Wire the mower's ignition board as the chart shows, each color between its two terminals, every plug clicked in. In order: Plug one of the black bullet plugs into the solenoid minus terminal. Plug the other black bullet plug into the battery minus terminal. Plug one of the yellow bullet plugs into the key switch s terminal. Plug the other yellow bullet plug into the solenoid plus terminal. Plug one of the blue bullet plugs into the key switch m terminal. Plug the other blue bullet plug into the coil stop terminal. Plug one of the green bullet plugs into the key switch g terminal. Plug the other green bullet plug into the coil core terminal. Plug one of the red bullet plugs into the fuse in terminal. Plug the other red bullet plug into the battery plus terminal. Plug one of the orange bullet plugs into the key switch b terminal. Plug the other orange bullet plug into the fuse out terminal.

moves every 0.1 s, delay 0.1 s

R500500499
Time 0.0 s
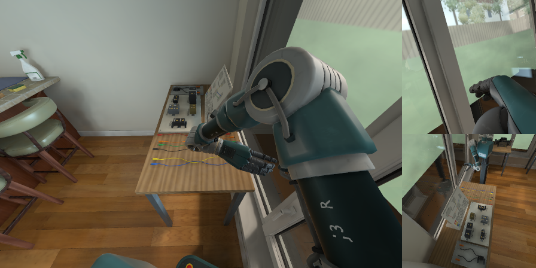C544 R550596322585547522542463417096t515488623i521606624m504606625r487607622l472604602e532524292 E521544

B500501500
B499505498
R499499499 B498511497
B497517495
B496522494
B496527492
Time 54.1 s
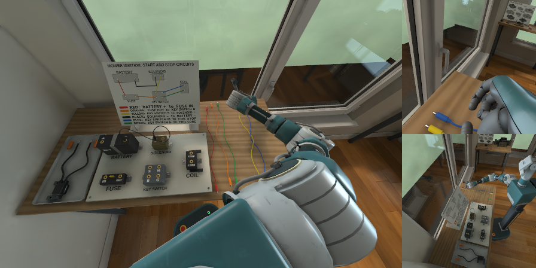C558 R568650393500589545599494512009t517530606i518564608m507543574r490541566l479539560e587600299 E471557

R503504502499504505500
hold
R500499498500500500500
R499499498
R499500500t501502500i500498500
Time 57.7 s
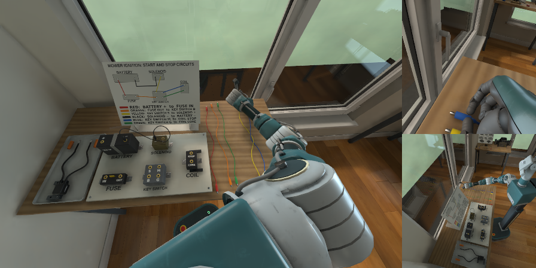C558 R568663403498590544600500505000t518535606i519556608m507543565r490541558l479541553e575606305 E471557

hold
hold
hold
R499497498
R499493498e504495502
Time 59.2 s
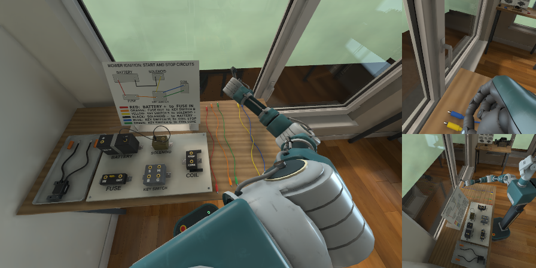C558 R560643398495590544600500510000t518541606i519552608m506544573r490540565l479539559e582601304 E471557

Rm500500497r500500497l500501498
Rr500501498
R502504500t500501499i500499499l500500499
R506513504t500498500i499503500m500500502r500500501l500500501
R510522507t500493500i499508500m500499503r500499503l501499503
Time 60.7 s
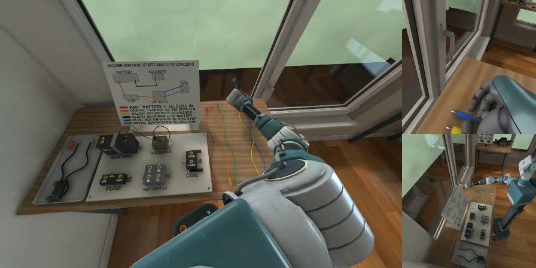C558 R567662403496590544600500509005t517532606i518562608m506544574r490540566l479539559e576606304 E471557

R505502499
R507503499
R507502499
R507502499
R506502499t499500501
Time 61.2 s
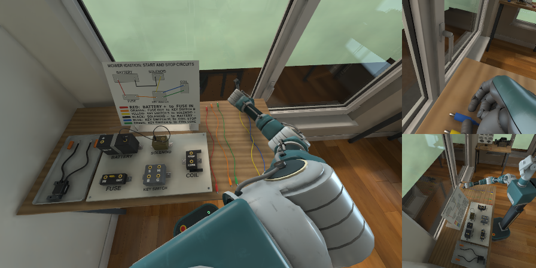C558 R570663404495590544600501509005t518533606i518562608m506544574r490540566l479539559e577605303 E471557

R505502499
R502503499500500499500
R500504499t499499501
hold
hold
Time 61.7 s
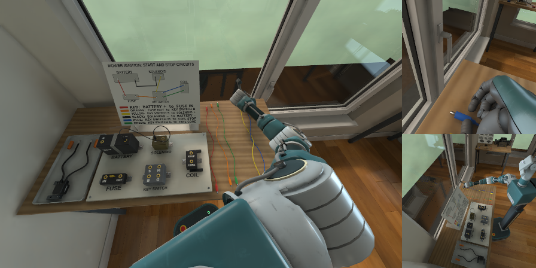C558 R572663404496590544600501509005t518533606i518562608m506544574r490540566l479539559e577605304 E471557

Rt498499501
hold
Rt499503500i501496500
R498502498t499505500i500495500
R498501498i500495500
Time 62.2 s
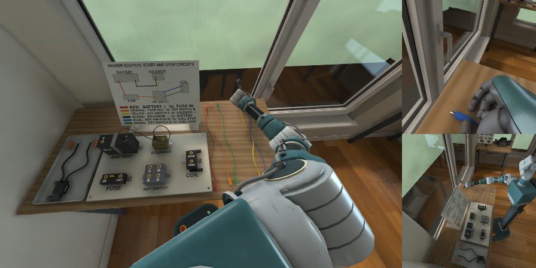C558 R572663404495590544600501509003t518534606i518560608m506544574r490540566l479539559e577605304 E471557

Ri500495500
Rt499497499i500499499
R499501498t500500498i501497498m500500499r500500499l500500499
Rt500503497i501495497m500500497r500500497l501500497
Rt500505497i501495497
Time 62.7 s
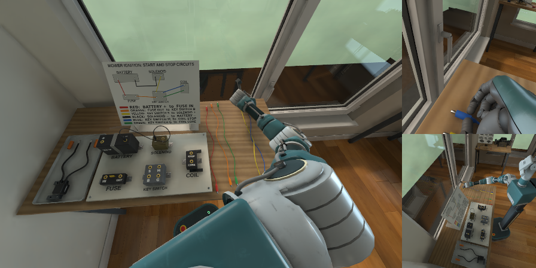C558 R572663404496590544600500509000t518535606i519557608m506544573r490540566l479539559e577605303 E471557

Rt500506497i501494497m500500497r500500497
Rm500500497r500500497l501500497
Rt500506498m500500497
Rm500500497r500500497
Rm500500497r500500497l500500498
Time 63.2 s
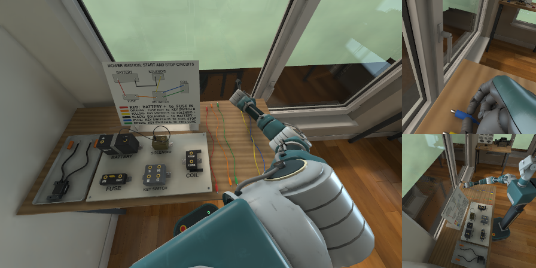C558 R572663404496590544600500509000t519535606i519557608m506544568r490540561l480539554e577605303 E471557

hold
R500499499m500500497r500501497l500501498
R499497499e501496503
R499493498
R499487497t499504498i500496498m500501498r499501499l500501499
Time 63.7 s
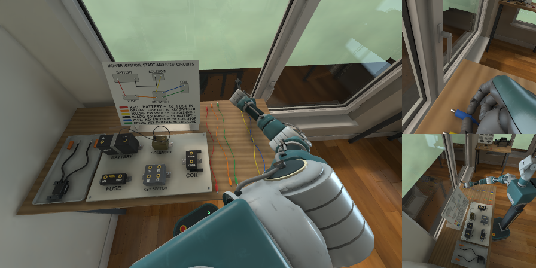C558 R572663404496590544600500509000t519535606i519556608m506544564r490541557l479540552e578604303 E471557

R499481495t499503499i500497499m500501500r499502500l500501500
R498474494m500500501l500501501
R495469492m500500502r500501502l500500502
R485466489500498500500t501503498m500500502
R475468487500496500500m500500502
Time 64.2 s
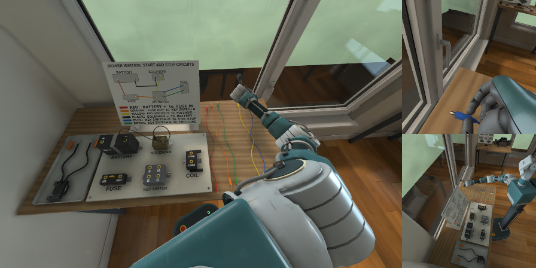C558 R570651401496590544600500509000t517535607i518556608m506544565r490542558l478541553e583601302 E471557

R464478485500493500500t501504498m500500501
R458489485500491500500i501496498m500500499r500500499l500500499e498502501
R454497485500490500500t500505497i501495497r500500498l500501499e495504502
R456500486500490500500t500503498i500497498
R461511490500491500500t500503499r500500499l501500500
